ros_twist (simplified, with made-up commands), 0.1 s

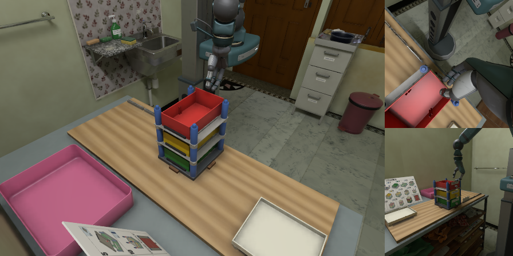R 231 -403 1111, 7 -61 -79, -9 79 -61, 18, tips 15 30 124, 24 63 126, 7 63 125. Base. Camera 614 -991 1486, -48 62 -63, 78 62 2

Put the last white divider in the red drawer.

twist: {linear: {x: -0.028, y: 0.001, z: 0.045}, angular: {x: -0.07, y: -0.03, z: -0.45}}
gripper: {position: 0.016}
thumb: {thumb_x: 0.000, thumb_y: 0.010, thumb_z: 0.003}
index: {index_x: -0.004, index_y: -0.012, index_z: 0.009}
middle: {middle_x: 0.000, middle_y: 0.000, middle_z: 0.000}
cmd_vel: {linear: {x: 0.000, y: 0.000}, angular: {z: 0.00}}
